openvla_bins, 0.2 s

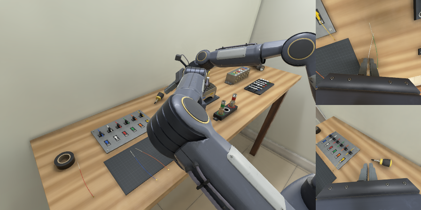R 45 -70 819, -71 54 45, 9 -56 82, 4. L 122 91 701, -1 82 57, 95 -16 25, 7. Camera 499, 1 -83 -56

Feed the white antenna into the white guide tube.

128 128 128 128 128 128 17 128 135 133 128 135 132 20
